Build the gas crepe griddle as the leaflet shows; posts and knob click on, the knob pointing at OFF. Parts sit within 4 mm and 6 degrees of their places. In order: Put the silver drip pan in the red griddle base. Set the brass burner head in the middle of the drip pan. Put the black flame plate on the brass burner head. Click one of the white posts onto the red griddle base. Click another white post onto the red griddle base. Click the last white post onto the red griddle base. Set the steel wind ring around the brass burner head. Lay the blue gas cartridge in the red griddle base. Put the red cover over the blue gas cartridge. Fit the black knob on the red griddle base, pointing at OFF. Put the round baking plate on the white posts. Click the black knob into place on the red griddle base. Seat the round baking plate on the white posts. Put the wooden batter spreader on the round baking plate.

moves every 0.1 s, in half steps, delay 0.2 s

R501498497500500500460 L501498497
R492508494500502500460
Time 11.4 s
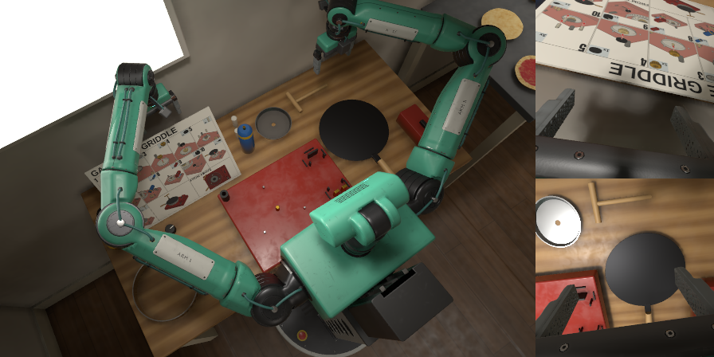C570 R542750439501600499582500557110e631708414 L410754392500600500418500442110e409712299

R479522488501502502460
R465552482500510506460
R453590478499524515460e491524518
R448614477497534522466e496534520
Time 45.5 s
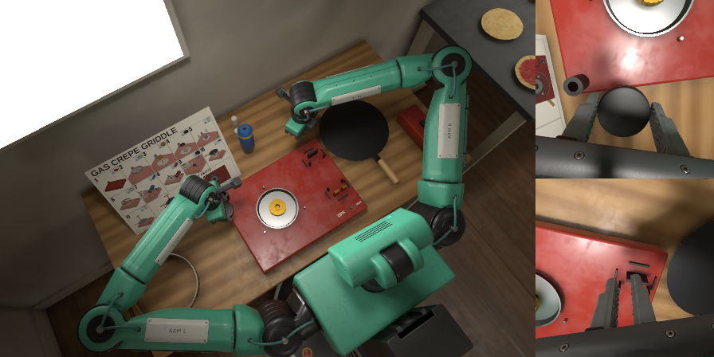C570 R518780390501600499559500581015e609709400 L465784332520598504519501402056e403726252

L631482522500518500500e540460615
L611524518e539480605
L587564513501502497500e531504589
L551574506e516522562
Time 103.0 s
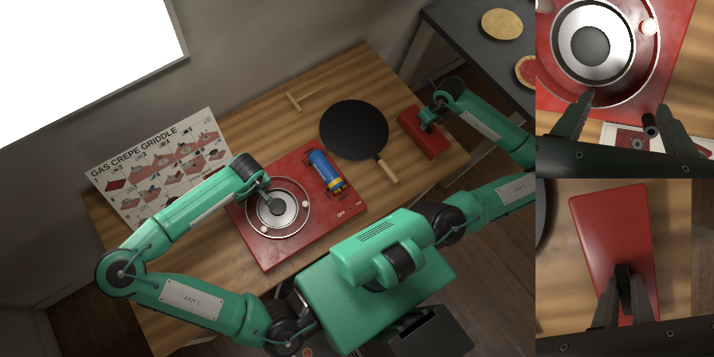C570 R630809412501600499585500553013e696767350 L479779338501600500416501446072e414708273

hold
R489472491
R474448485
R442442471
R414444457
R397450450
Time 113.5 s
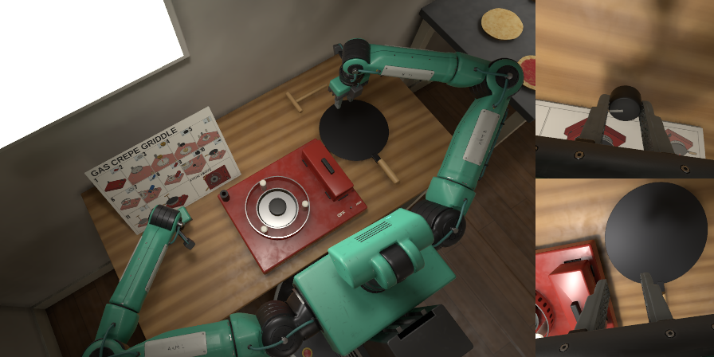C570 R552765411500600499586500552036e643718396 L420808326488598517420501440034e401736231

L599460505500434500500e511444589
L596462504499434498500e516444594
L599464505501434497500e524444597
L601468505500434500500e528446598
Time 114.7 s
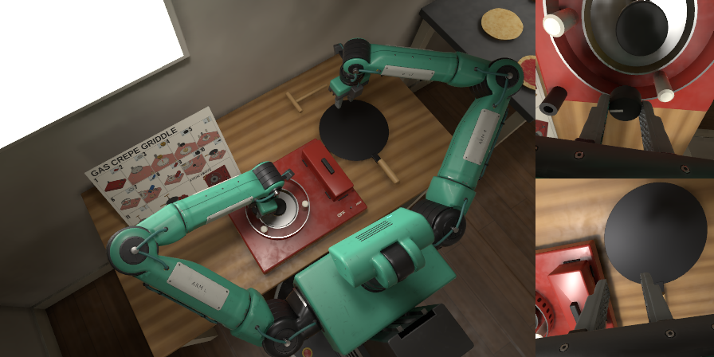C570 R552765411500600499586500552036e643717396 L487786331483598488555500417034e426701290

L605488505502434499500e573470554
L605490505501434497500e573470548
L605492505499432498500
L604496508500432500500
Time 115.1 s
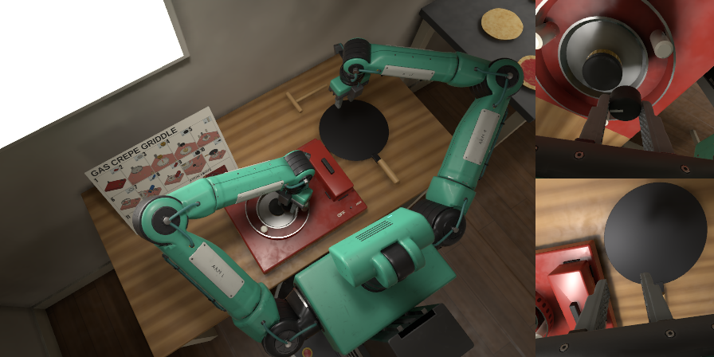C570 R552765411500600499586500552036e643718396 L511783333491598481589500455034e443693302

L608500508502434499500
L614508508501438497500
L621520509501444497500e601486538
L611544510502460499500
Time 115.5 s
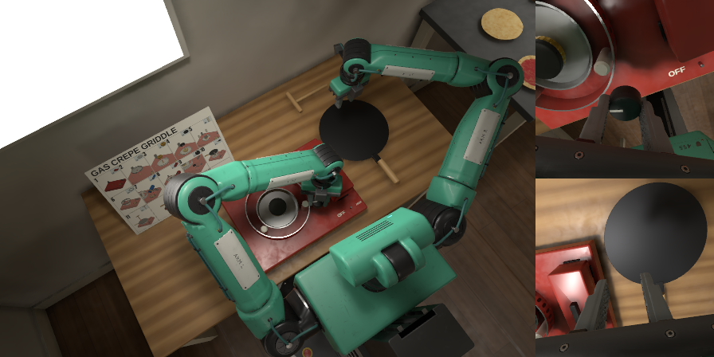C570 R552765411500600499586500552036e643717396 L535783335501598479600500504034e463688311

L589564508502476499500
L554570505501490497500
L522560501
L502534499
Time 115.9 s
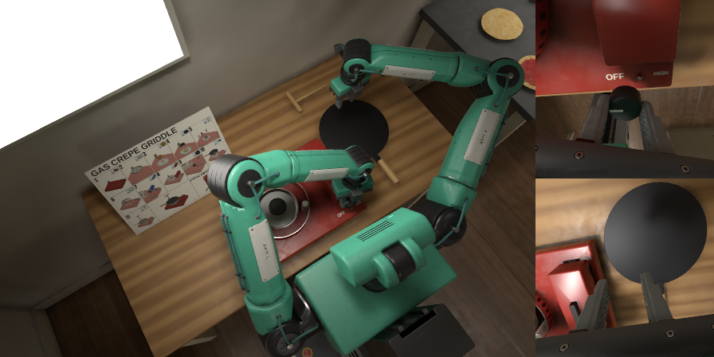C570 R552765411500600499586500552036e643717396 L557794337506598479596500530034e483691321

hold
L499500498500500500500
hold
hold
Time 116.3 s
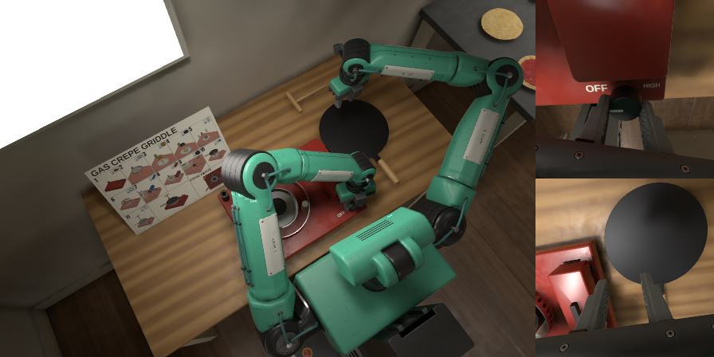C570 R552765411500600499586500552036e642717396 L558801338507598480595499530034e484693323

L499504496498500501500
L499508496496500501500
L499510496
L501512496
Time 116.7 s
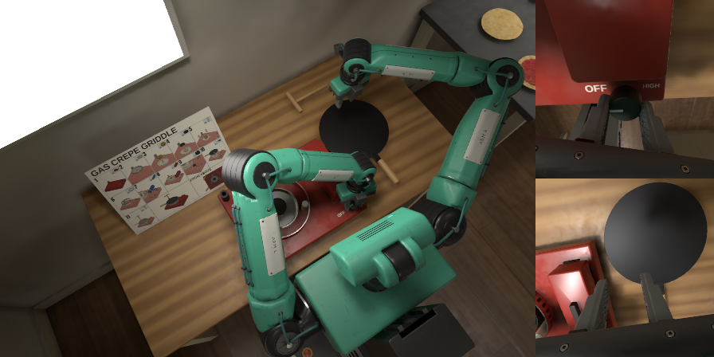C570 R552765411500600499586500552036e643717396 L559802338507597478595500530034e485694324

L501514496
L499514498
L499518498
L499522498
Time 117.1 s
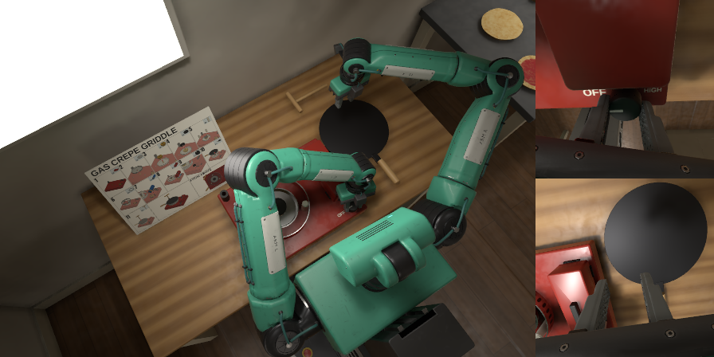C570 R552765411500600499586500552036e643717396 L559804337506597478595501530034e485695325

L497530499
L497534499
L496536501
L500530500
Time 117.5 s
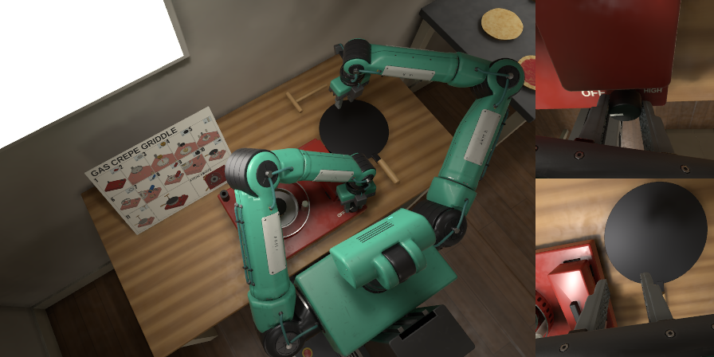C570 R552765411500600499586500552036e643718396 L559806337506597477595501530035e486696326

L500520500
L500510500
L500508500
hold
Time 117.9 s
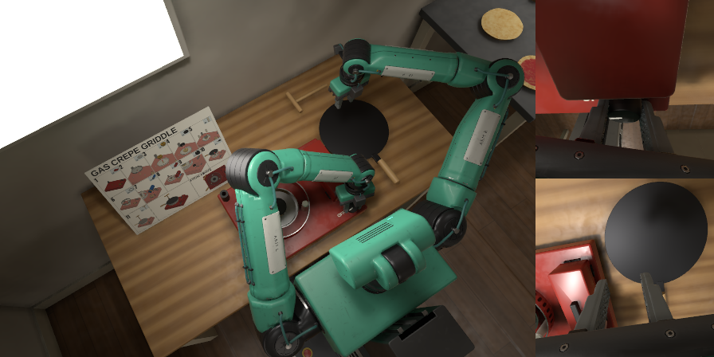C570 R552765411500600499586500552036e643718396 L559807337506597477595501530033e486697326

hold
hold
L500502500
L500496500
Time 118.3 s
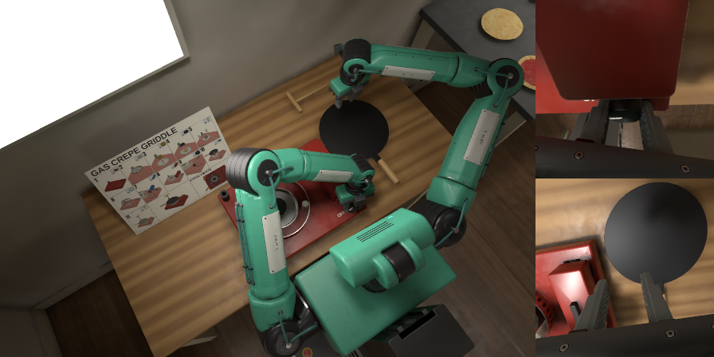C570 R552765411500600499586500552036e643718396 L559807337506597477595501530033e486697326

L500494500
hold
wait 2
L500494500502500499519
hold
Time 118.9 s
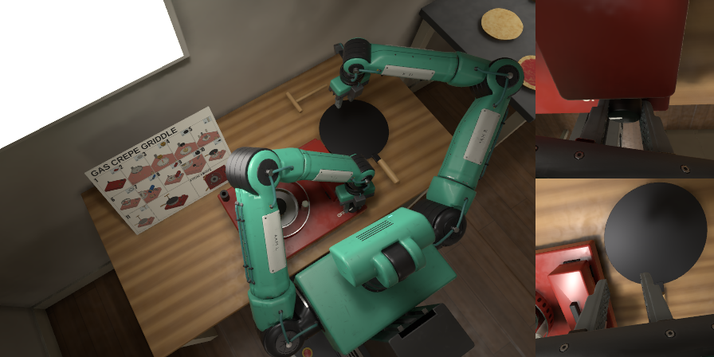C570 R552765411500600499586500552036e643717396 L559807337506597477595501530033e486696326

hold
hold
hold
hold
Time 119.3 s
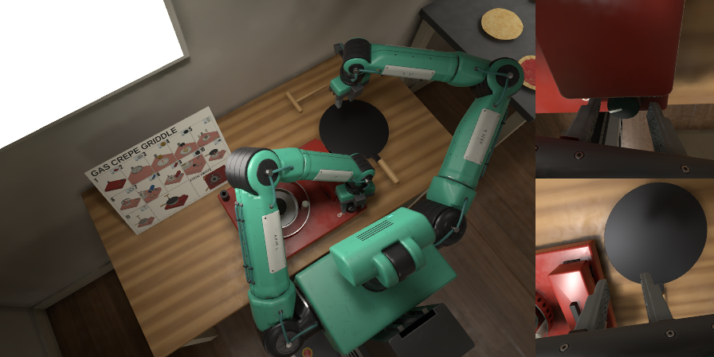C570 R552765411500600499586500552036e643717396 L559806338507597478595501530052e486696325

L499494498
L499470503
L496442506
L496410506
L499388503
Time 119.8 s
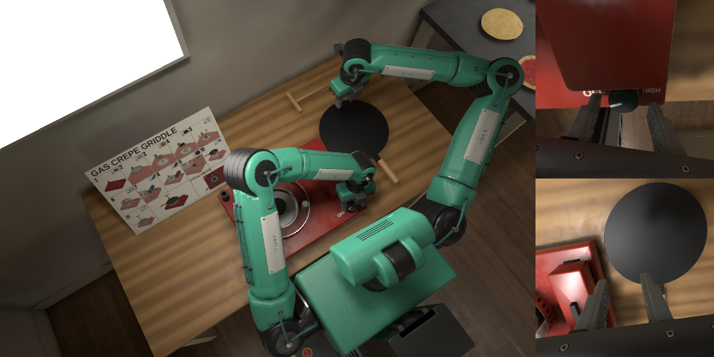C570 R552765411500600499586500552036e643717396 L558799339507597478595500530052e484693323

L500380500
L499382498
L499402496
L501432496
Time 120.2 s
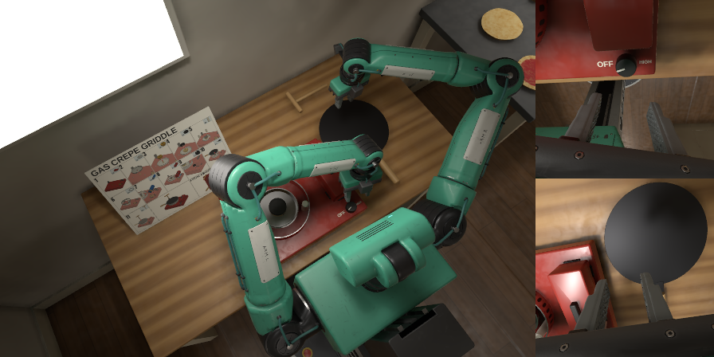C570 R552765411500600499586500552036e643717396 L558774339507597478595500530052e478685314

L501464496
hold
L499498498
hold
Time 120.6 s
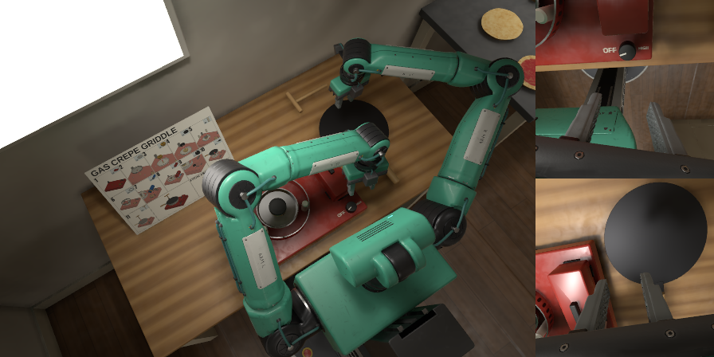C570 R552765411500600499586500552036e643717396 L558765339507597478595500530052e476682311

hold
hold
L498500494
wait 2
L499498496
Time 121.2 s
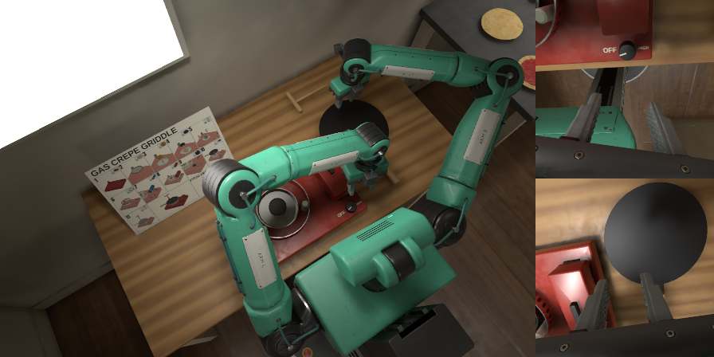C570 R552765411500600499586500552036e643717396 L558765339507597477595500530052e476682311

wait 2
L499500496 B498498500
B492493500
B483485500
B474478500
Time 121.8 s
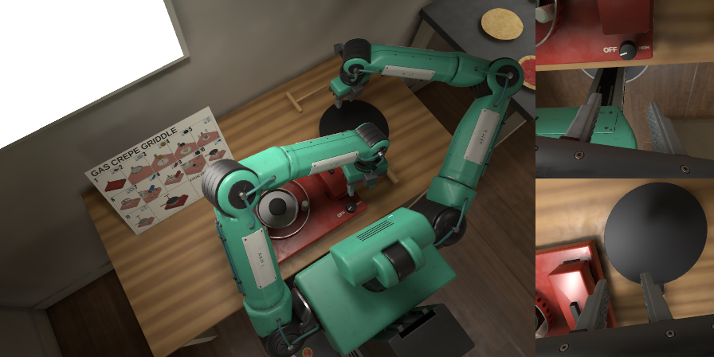C570 R552765411501600499586500552036e644717395 L559765339507597477595500530052e478682310

B467471500
B461466500
B457462501
B454459500
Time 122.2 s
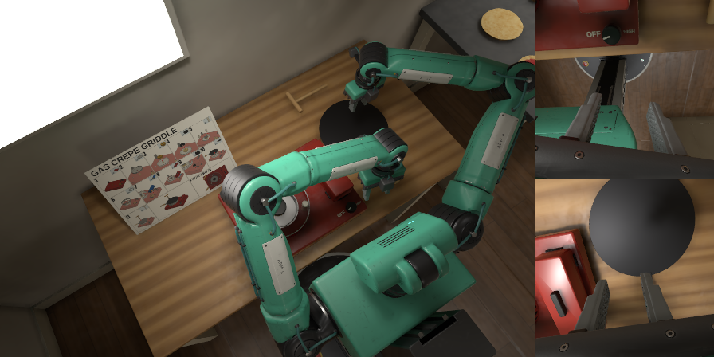C570 R569765406500600499586500552036e663718390 L575765333507597478595500530052e496682305

B452458500
B452459500
B455460500
B459463500
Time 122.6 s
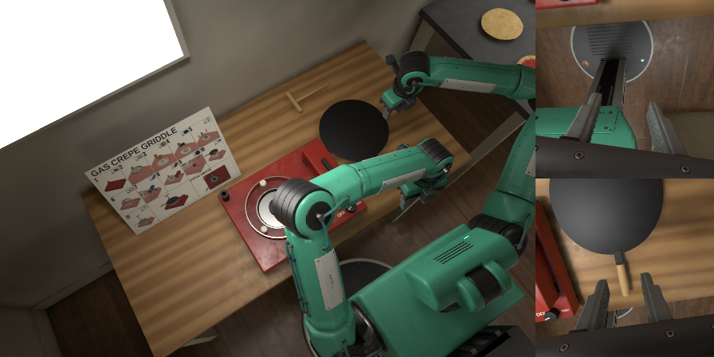C570 R595765398500600499585500552036e689718382 L601765326507597477595500530052e522682296

B464468500
B471475500
B478481500
B486488500
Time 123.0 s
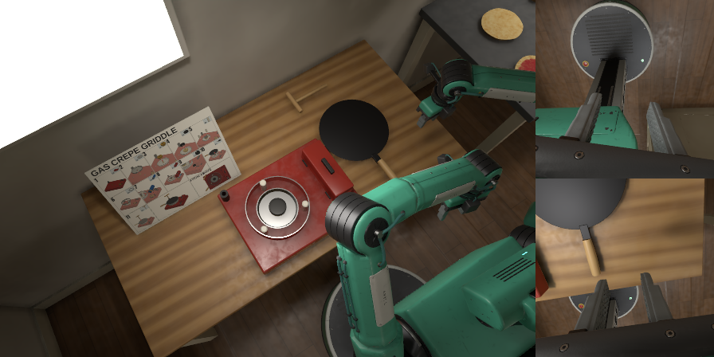C570 R617765392500600499585500552036e709717376 L624765319506597478595501530052e542682290

hold
hold
hold
hold
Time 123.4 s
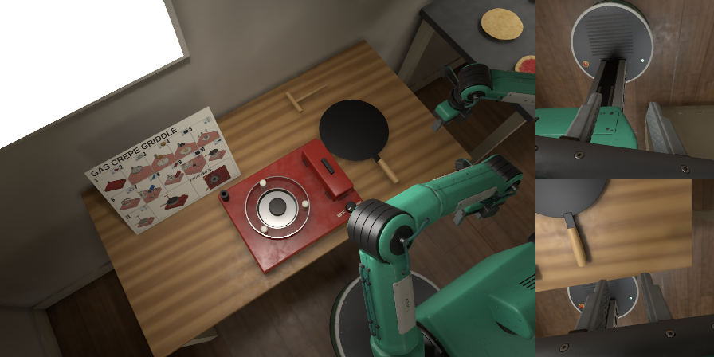C570 R623765389500600499585500552036e713717374 L630765317507597478595501530052e547682289

hold
hold
hold
hold
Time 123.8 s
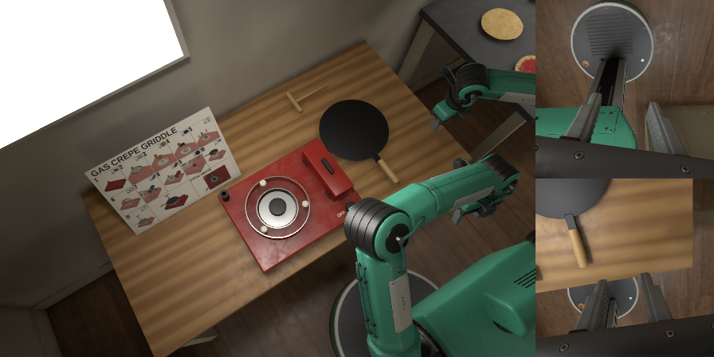C570 R623765390500600499585500552036e714717374 L629765317507597478595500530052e547682289

hold
hold
Le496508508
Le481530525
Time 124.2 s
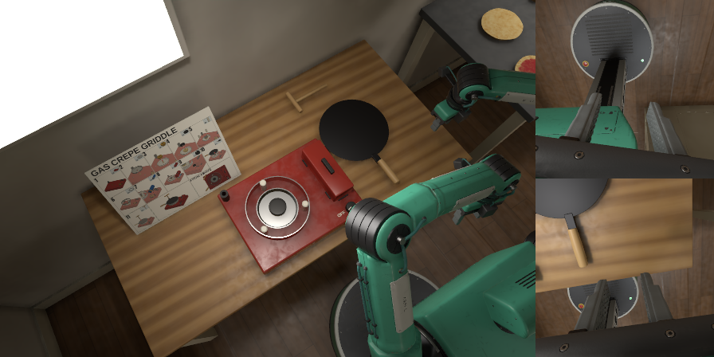C570 R623765390500600499585500552036e714717374 L629765317507597477595500530052e547682289

Le467552540
Le464564545
Le469570546
Le473572545
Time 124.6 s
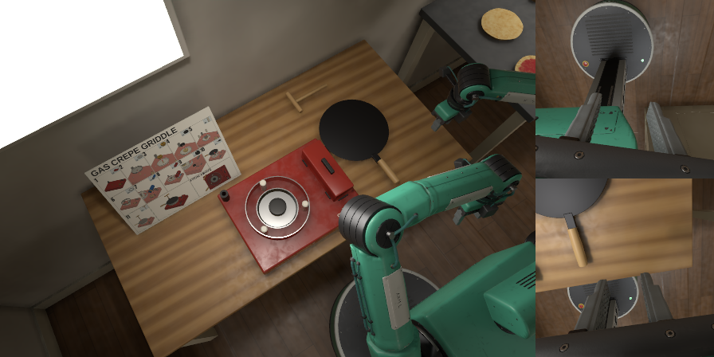C570 R623765390500600499585500552036e714717374 L629765317507597477595500530052e541691296

Le479576545
L501498496e483578544
Le486582540
Le494584538
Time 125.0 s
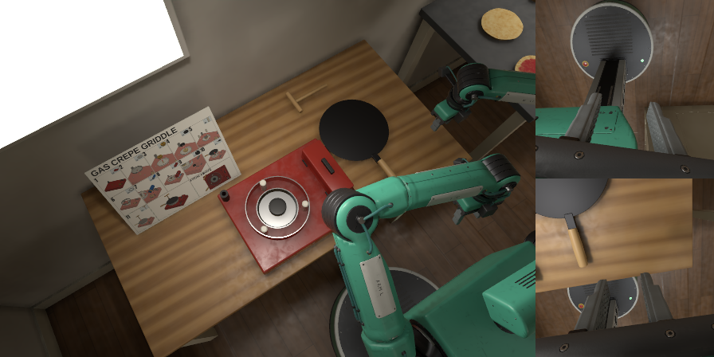C570 R623765390500600499585500552036e714717374 L629765317507597477595501530052e536707305

Le499586536
L499498498500500500497e502586533
L492500513503500501500e500558519
L478502535505498503500e491524503
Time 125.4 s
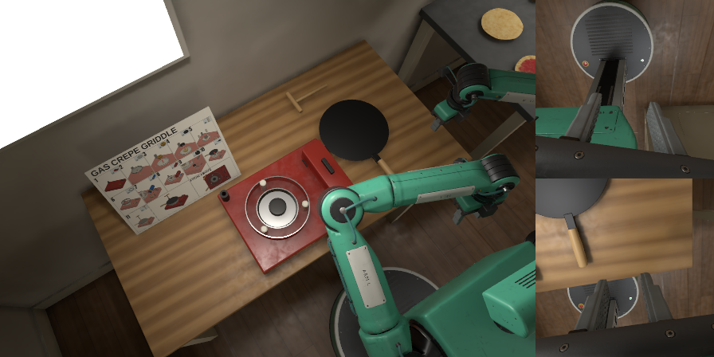C570 R623765390500600499585500552036e714717374 L629765317507597477595501530052e535726313

L463524561518496511500
L451556581536492520500
L445570594549488526500
L442572599556488530500
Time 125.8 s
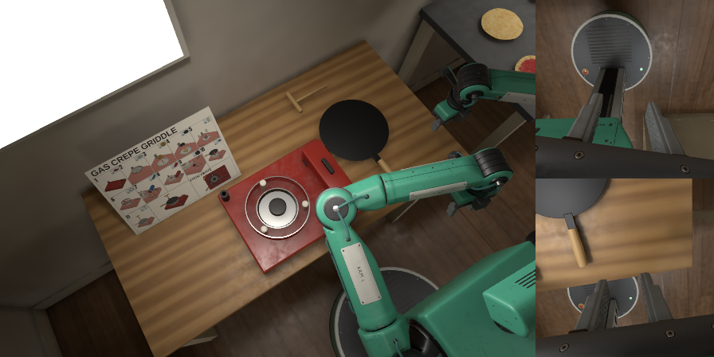C570 R623765390500600499585500552036e714717374 L623769328501599487594503533049e533727312

L442570599560488529500
L443570597562488528500
L443568597563488525500e511506507
L445566596563490525500e516528516
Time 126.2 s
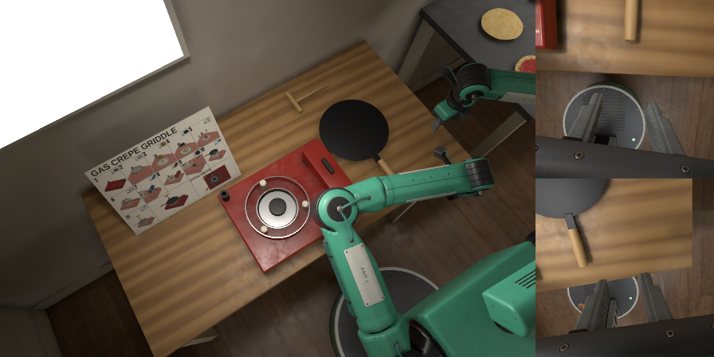C570 R623765390500600499585500552036e714718374 L610786350479594527590507544049e533723311

L446568592558492521500
L452568583547494516500
L462564563528496510500
L475554540512500504500
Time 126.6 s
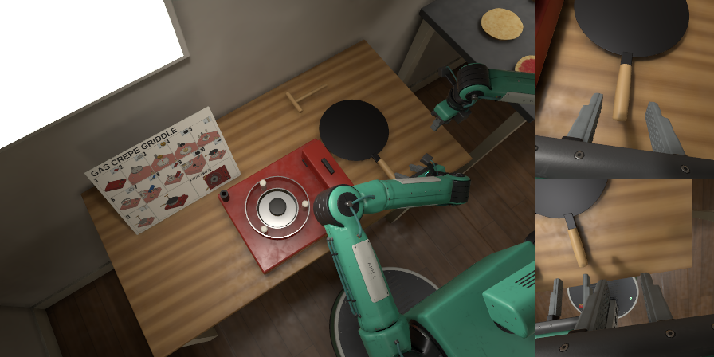C570 R623765390500600499585500552036e714717374 L598801371461569561585501553049e537730315

L485532520
L495510504
hold
L499498498
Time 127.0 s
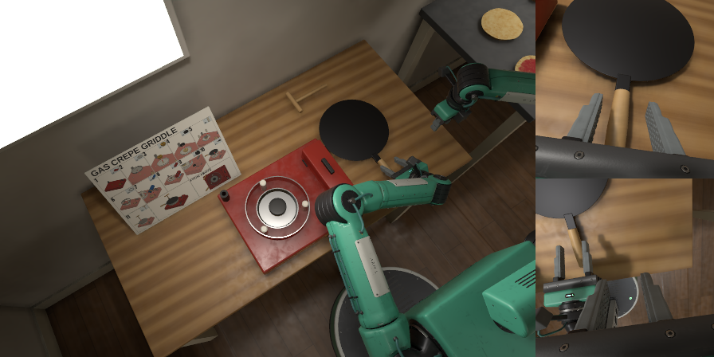C570 R623765390500600499585500552036e714717374 L593811379458562566585500553049e537736316

hold
L493502504
L485508511
L482514516
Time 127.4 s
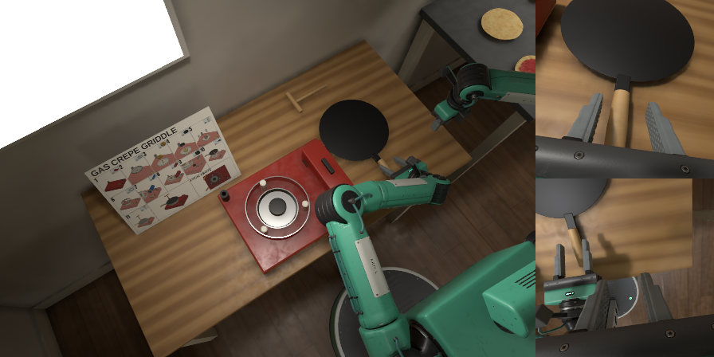C570 R623765390500600499585500552036e714717374 L593811380458562567585500553049e537736316

L484516520e501510502
L485518520
L487518519
L485520520
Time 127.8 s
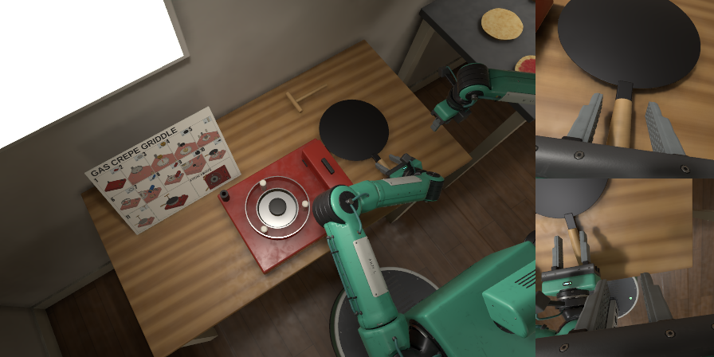C570 R623765390500600499585500552036e714718374 L589814384458562566584500554049e536738316

L487518519
L490512514
L494508506
hold
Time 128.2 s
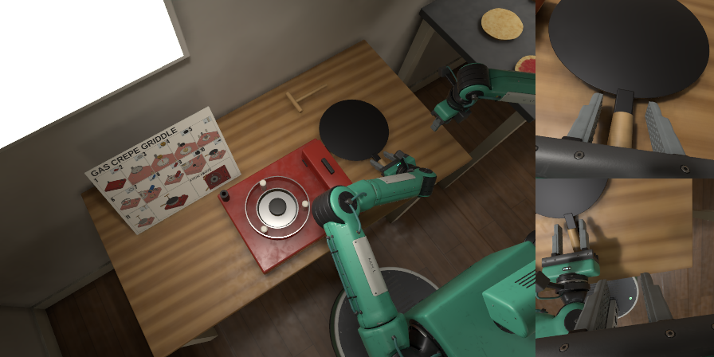C570 R623765390500600499585500552036e714718374 L587819389458562566584500554049e536741317

hold
L499498498500500500460
L499498498500500500460
L499498498500500500465
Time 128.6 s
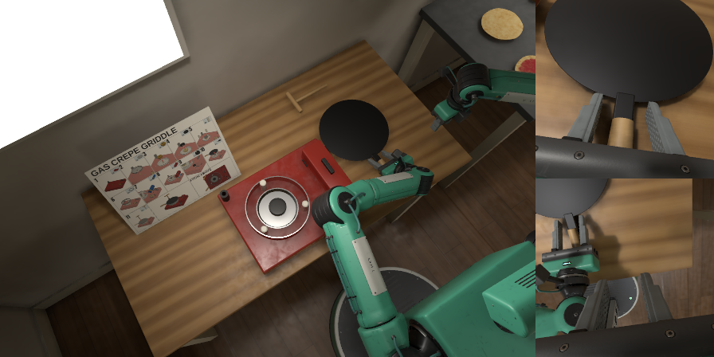C570 R623765390500600499585500552036e714718374 L586820390458562567585500553046e536742317

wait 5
L499496498
hold
hold
L499490498502500499500
L499482498504500501500
L499472498508500504500
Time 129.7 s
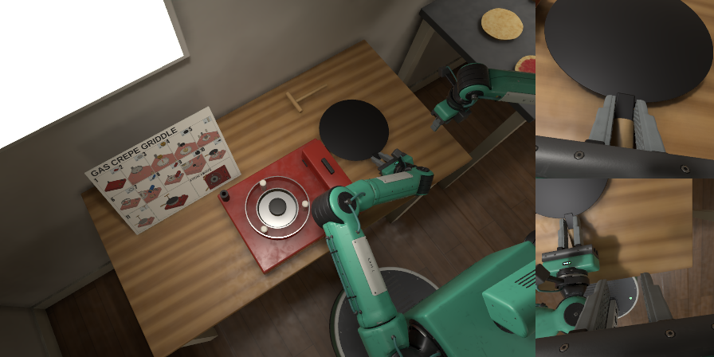C570 R623765390500600499585500552036e714718374 L586820390458562566585500553022e536741317

L499464498510500505500
L501460497510500505500
L499462498513500508500e511480501
L499474498e513484502
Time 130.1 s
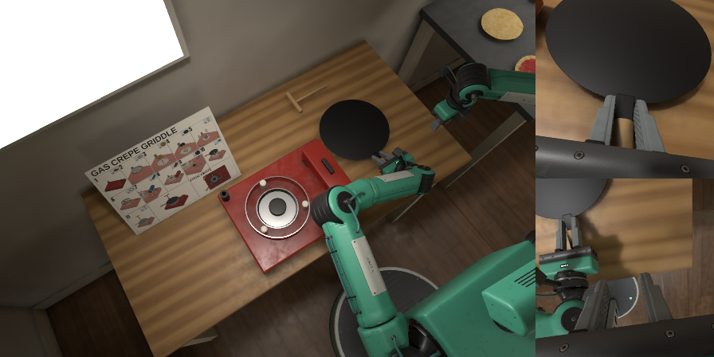C570 R623765390500600499585500552036e714717374 L586815390459562566585499553022e535739316

L501482497511500507500
L499488496513500506500
L499490496513500508500
L499490496511500507500
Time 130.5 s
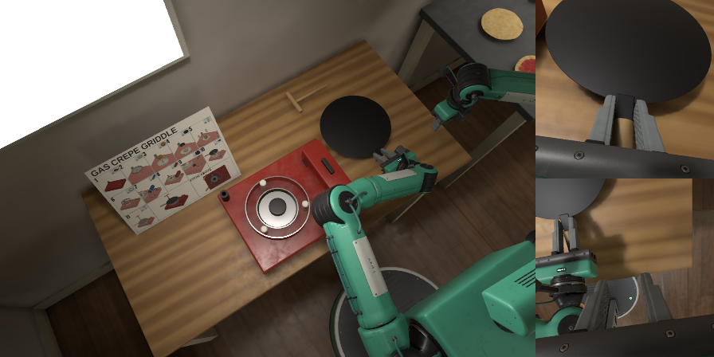C570 R623765390500600499585500552036e714717374 L586812390457560568585499553022e536736316

hold
hold
L497492499510500505500
L497482499
